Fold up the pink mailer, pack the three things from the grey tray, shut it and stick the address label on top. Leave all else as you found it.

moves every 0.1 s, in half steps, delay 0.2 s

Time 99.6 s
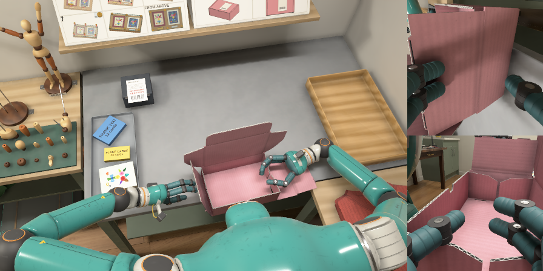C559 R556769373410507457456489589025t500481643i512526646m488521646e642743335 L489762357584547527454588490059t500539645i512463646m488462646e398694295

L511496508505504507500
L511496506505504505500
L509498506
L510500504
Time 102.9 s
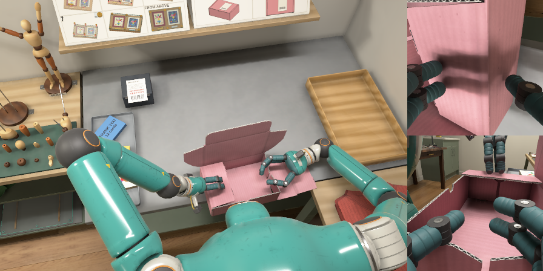C559 R556769373410507457456489589026t500481643i512526646m488522646e642743335 L507769363553579530419558492060t500539645i512460647m488463646e433663341

Lt500499500i500504499m500502500
L507510497500498510500t500495500i500501499m500505500
L513518492500496524500i500499500
L513524492499494532500t500495500m500505500
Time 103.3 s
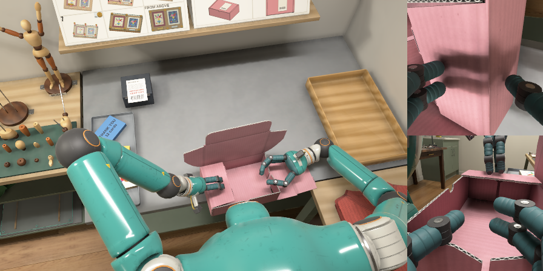C559 R556769373410507457456489589026t500481643i512526646m488522646e642743335 L507769363553579530419558492059t500539645i512462647m488463647e433663341

L508524499500494535500t500495500m500505500
L504524503500492535500t500501500m500505500
L499522504500492535500t500496500i500505500
L499520504501492533500t500496499m500503499e638480501
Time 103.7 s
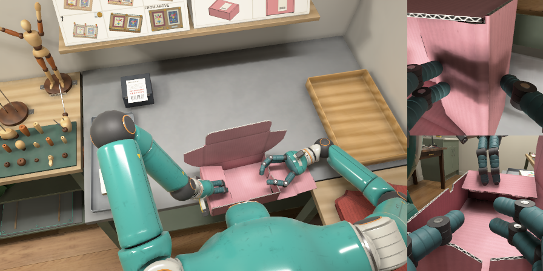C559 R556769373410507456456489589026t500481643i512526646m488522646e642743335 L509774362536588532409541489051t500533645i512461646m488468647e456656349

L499518504501490531500t500494499i500505499m500504499e633486490
L499516504501490529500t500495500i500505500m500504500e618492483
L497512504500492524500t500496500i500504500m500504500e606494475
L495510503499494520500t500497500i500504500m500505500e589498474
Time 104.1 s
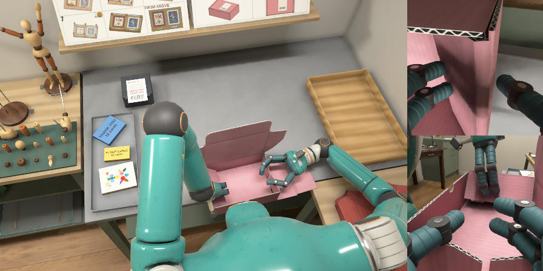C559 R556769373410507456456489589026t500481643i512526646m488522646e642743335 L509778362512594533403518483044t500529645i512465646m488471646e484651350

L495506503499496516500t500497500i500504500m500505500
L493506503500496512500t500497500i500504500m500505500
L493502503501498508500t500497500i500504500m500505500
L492504501499498504500t500497500i500504500m500505500
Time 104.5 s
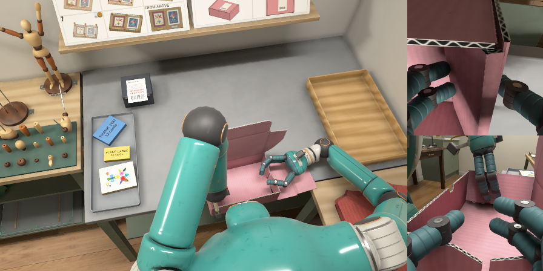C559 R557769373410507456456489589026t500481643i512526646m488522646e642743335 L508779362496594533403504478036t500525645i512469646m488474646e503651346

L490504500t500497499m500506499
L492502501t500496499i500504499m500507499
Lt500496499i500505499m500508498
L498502502t500496499i500505499m500508498
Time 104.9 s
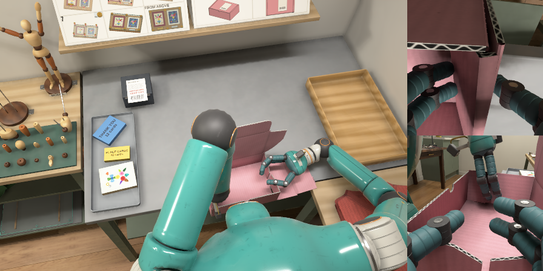C559 R557769373410507457456489589026t500481643i512526646m488522646e642743335 L506780362492594533403500476029t500521644i512472646m488476647e506651345

Lt500496499i500505499m500509498
Lt500495499i500505499m500509498
Lt500495499i500505499m500509498
L498500500t500495499i500506499m500509498
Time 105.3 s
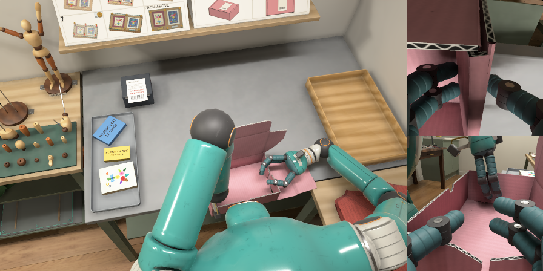C559 R556769373410507457456489589026t500481643i512526646m488522646e642743335 L505780362492594533403500476021t500516643i512476645m488479646e506651345

Lt500495498i500506499m500510497
Lt500495498i500506499m500511497
Lt500494498i500506499m500512497
Lt500493498i500507498
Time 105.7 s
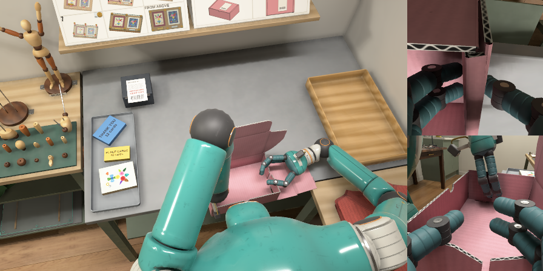C559 R557769373410507457456489589027t500480644i512526646m488522646e642743335 L505780362492594534403500476012t500511642i512481645m488483646e506651345

Lt500492497i500507498m500512496
Lt500491497i500508498m500513496
Lt500491496i500507498m500513495
Lt500490496i500507498m500514495
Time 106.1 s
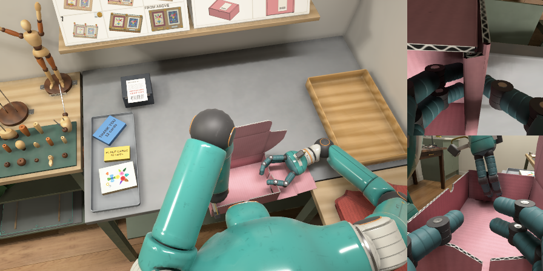C559 R556769373410507457456489589027t500480644i512526646m488522646e642743335 L505780362492594534403500476007t500509642i512484645m488485646e505651345

Lt500489495i500508497m500515494
Lt500488494
Lt500487494i500509497m500516494
Lt500486493i500510497m500517493
Lt500485493
L502500502500500498500t500484492i500511496m500518492
L500500500502500490500t500483491i500512495m500519491
L500500500503500484500t500485492i500511496m500518492
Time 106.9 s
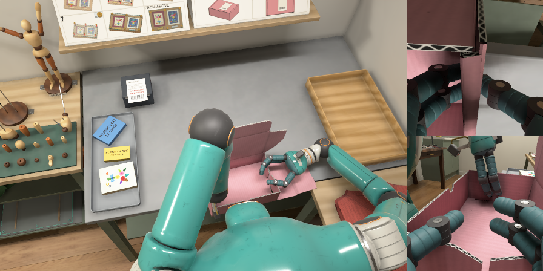C559 R556769373410507457456489589027t500480644i512526646m488522646e642743335 L505780362492594533403500476004t500508642i512486645m488487646e505651345

L500500502503500482500t500482490i500513495m500521491
L500498502503500482500t500481489i500514494
L500498502503500480500i500515494m500523490
L500498502503500484500t500480489m500524489
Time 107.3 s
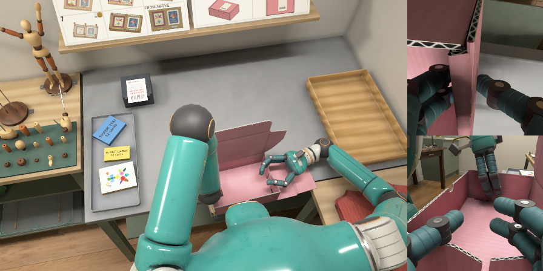C559 R556769373410507456456489589027t500480644i512526646m488522646e642743335 L505780362501594535403510477003t500507642i512487645m488487647e493652349

Lt500480488i500515493m500524488
L502500502500498498500t500479488i500516492m500525487
hold
L502500502500500498500
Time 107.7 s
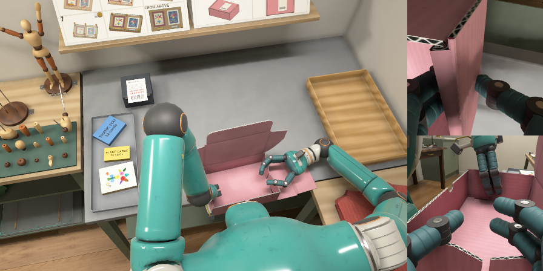C559 R556769373410508457456489589027t500480644i512526646m488522646e642743335 L505779362511592537405520477003t500507642i512487645m488487647e481654352

hold
hold
hold
R503516494e500502498
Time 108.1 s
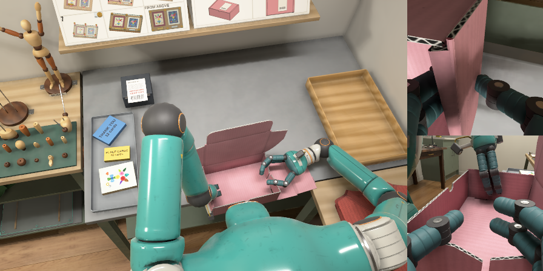C559 R556769373410508457456489589027t500480644i512526646m488522646e642743335 L505779362511592538405521477002t500507642i512487645m488487647e480655352

R503502494
R499480496502500502500
R490460500512500504500 L502500500
R475454504525498506500m500502500
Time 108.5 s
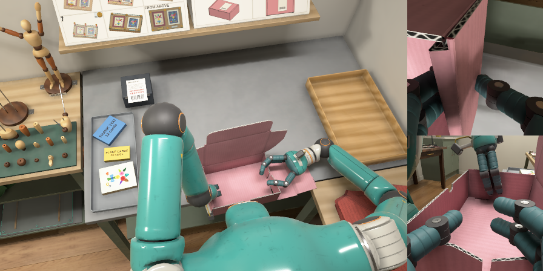C559 R557769372410508457456490589030t500478644i512526646m488524646e644742335 L505779362511592537405521477002t500507642i512487645m488487647e480655352

R463462504537496506500 Lt500482490i500516493m500524488
R465474502536496504500 Lt500488494i500511495m500519491
R481488503
R496500499504500501500
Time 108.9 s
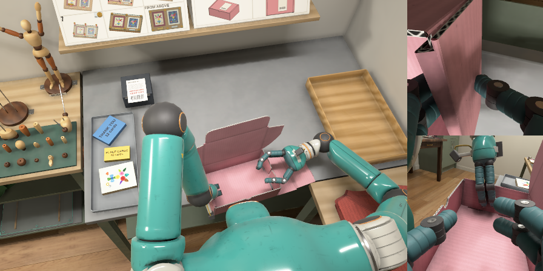C559 R552760373411513457455472585035t500473645i512526646m488526647e645740336 L505779362511592538405521477002t500506642i512486645m488487647e480654352

hold
hold
R486490502516500501500 L500500500
R473482502530498501500
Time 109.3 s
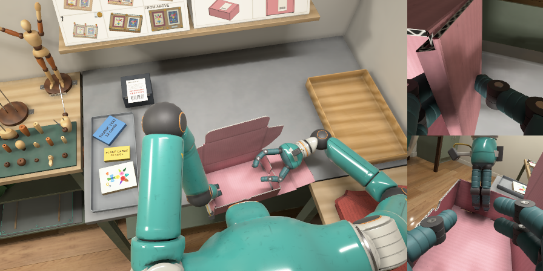C559 R549759373411516457455465582036t500473645i512526646m488526647e644740336 L505779362511592538405521477003t500507642i512486645m488487647e480654352

R473480502532498503500
R480486501524498502500
R488494500514498502500
R496500501
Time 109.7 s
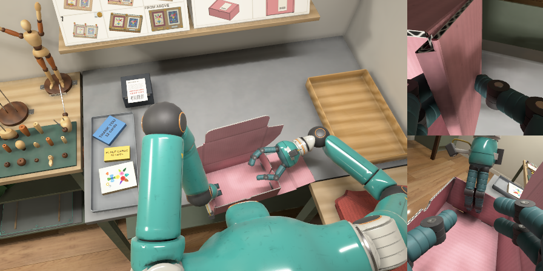C559 R545755373411522460455451574036t500473645i512526646m488526647e644740338 L505779362511592538405521477003t500507642i512486645m488487647e480654352

R500502500
hold
hold
hold
hold
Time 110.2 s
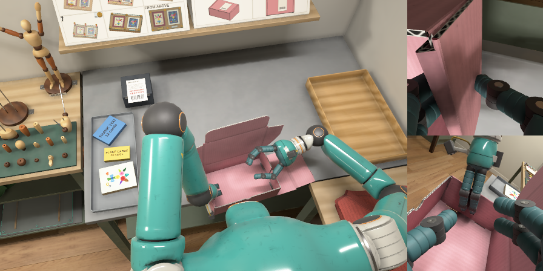C559 R544754373411523460455446571036t500473645i512526646m488526647e643740338 L505779362511592538405521477003t500507642i512486645m488487647e480654352

R500504500
hold
R500502498 Lt500488494m500520490
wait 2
R489494508508500499500t500491500i500509500m500509500
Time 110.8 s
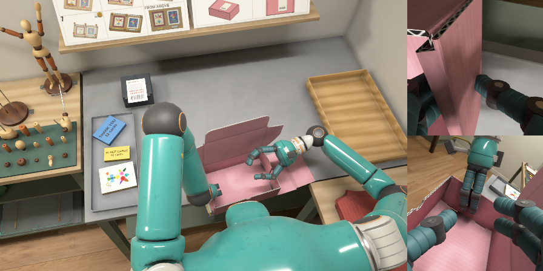C559 R544755373411523460455446571036t500473645i512526646m488526647e643740338 L505779362511592537405521477003t500507642i512486645m488487647e480654352

R475488514516498501500t500488500i500512500m500511500
R464486510530496503500
R457490503540494505500 L500500500500500502500
R451490500548492506500 L500502500499500508500
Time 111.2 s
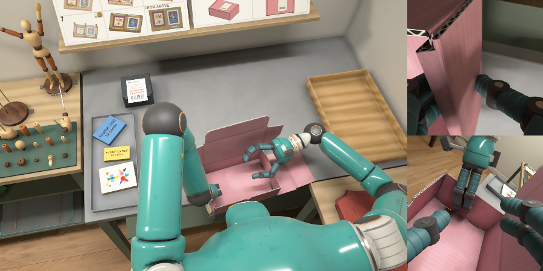C559 R540753375411526462454439565053t500464645i512534646m488534647e642740340 L505779362511592537405521477003t500507642i512486645m488487647e480654352

R449490500552492507500 L502502500498500514500
R450490498554494507500e483500515 L502504500495500517500
R448492497552494507500 L502502502495500517500
R444494497546494506500 L502502500495500517500
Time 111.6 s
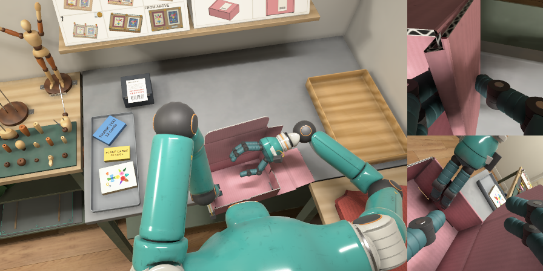C559 R530751375412534468455418536059t500462645i512538646m488537646e637741343 L505779362504593536404513477003t500507643i512486645m488487647e486653351

R436498495542494505500 L502504500495500517500
R424502494534496504500
R416510490524498502500 Lt500485493i500512496m500519491
R420518491518498503500 Lt500486493i500511496m500518492
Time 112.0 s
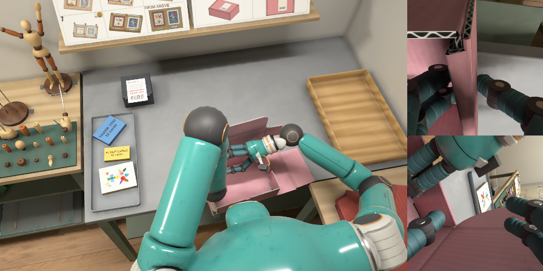C559 R516750374411539476459409504059t500461645i512538646m488537646e631742347 L505780362493594532403500477003t500508643i512486645m488488646e502651346

R434524493514498502500 Lt500484492i500513495m500520491
R458530495 Lt500481490i500515494m500522489
R478532496504500501500 Lt500479488i500517493m500524488
R492530499
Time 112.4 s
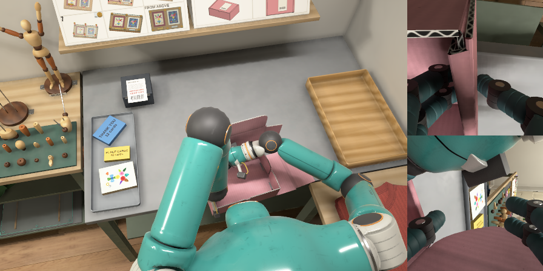C559 R500754372411540479460409492059t500461645i512538646m488537646e619745350 L505780362493594532403500477003t500508643i512486645m488488646e504651346

R500526500
R504526501
R504530501t500495501 Lt500481489i500514494m500521489
R502532500t500490502 Lt500478487i500516493m500523488
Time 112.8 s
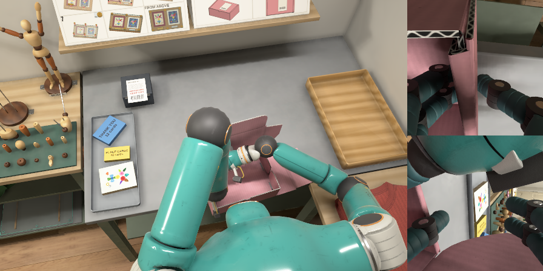C559 R499759372411540480461408491053t500467644i512538646m488537646e616748349 L505780362493594532403500477003t500508643i512487645m488489646e504651346

R502534500t500484503
R502532500t500479503
R500530500t500473504
R500528500t500468504
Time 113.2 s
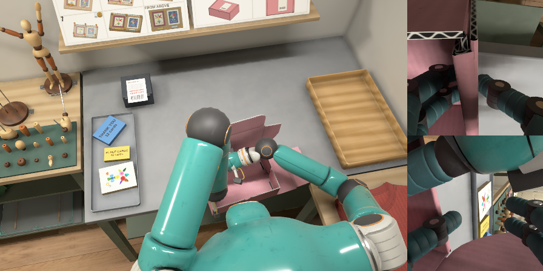C559 R499762372411540480461408490041t500479642i512538646m488537646e617749348 L505780362493594532403500476003t500508643i512487645m488489646e503651346

Rt500463504
R500526502498500498500t500459503
Rt500456502
Rt500453501
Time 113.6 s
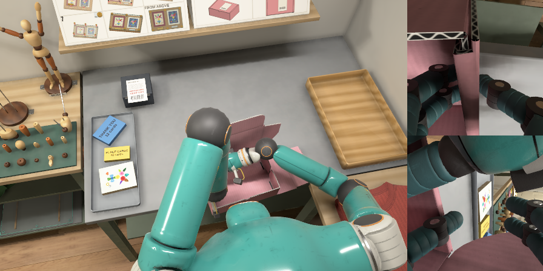C559 R499762372411540480461408490041t500479642i512538646m488537646e617749347 L505780362493594532403500476003t500508643i512486645m488488646e503651346

Rt500451500
Rt500450498
Rt500449497
hold
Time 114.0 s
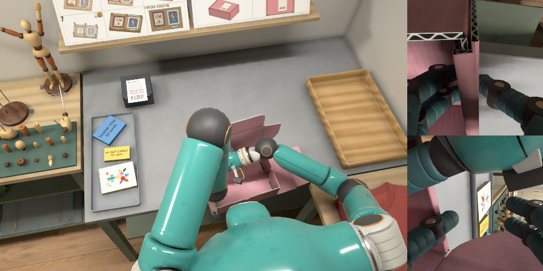C559 R499761372411540480461408491045t500475643i512538646m488537646e617748348 L505780362492594532403500476003t500508643i512486645m488488646e503651346

hold
R502540500
hold
hold
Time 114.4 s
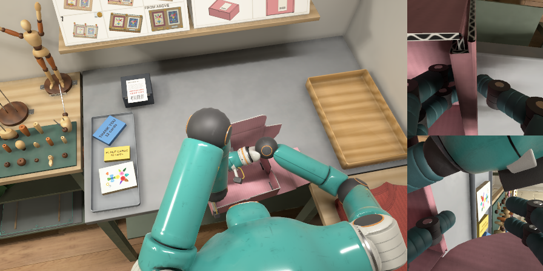C559 R499761372411540480461408491048t500472643i512538646m488537646e617748348 L505780362492594532403500476003t500507643i512486645m488488647e503651346

hold
hold
hold
Lt500480488i500518491
